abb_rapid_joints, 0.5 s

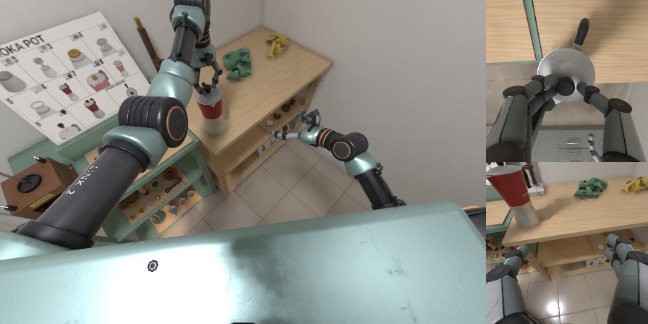R joints -13 33 123 48 -43 74, 523 -231 916, 78 44 -45, 49 -87 -1, 118, tips 0 -68 145, 12 67 146, -12 67 146. L joints 70 -19 38 -8 -110 136, 660 49 1001, -1 3 -100, 51 -86 -3, 29, tips 0 24 145, 12 -22 146, -12 -22 147. Torso joints 687. Base. Camera 118 -10 1429, 46 -6 -88, -13 -99 0
T_ROB_R: MoveAbsJ [-13.3,33.1,123.1,48.4,-43.0,73.9], vmax, fine, tool0;
T_ROB_R: g_MoveTo 118.0;
T_ROB_R: Set_thumb [0.0,-68.0,145.2];
T_ROB_R: Set_index [11.5,67.3,146.5];
T_ROB_R: Set_middle [-11.5,66.9,146.2];
T_ROB_L: MoveAbsJ [70.3,-19.2,37.7,-8.1,-109.9,136.0], vmax, fine, tool0;
T_ROB_L: g_MoveTo 28.7;
T_ROB_L: Set_thumb [0.0,23.6,145.0];
T_ROB_L: Set_index [11.5,-22.1,146.2];
T_ROB_L: Set_middle [-11.5,-22.3,146.9];
Set_torso [687.1];
Set_base [0.0,0.0,0.0];

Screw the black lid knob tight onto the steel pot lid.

T_ROB_R: g_MoveTo 118.1;
T_ROB_R: Set_thumb [0.0,-68.7,145.0];
T_ROB_R: Set_index [11.5,67.2,146.5];
T_ROB_L: MoveAbsJ [71.2,-18.8,36.2,-6.9,-109.5,167.0], vmax, fine, tool0;
T_ROB_L: g_MoveTo 19.1;
T_ROB_L: Set_thumb [0.0,19.6,146.0];
T_ROB_L: Set_index [11.5,-16.8,146.4];
T_ROB_L: Set_middle [-11.5,-16.3,146.9];
Set_base [0.0,0.1,0.0];
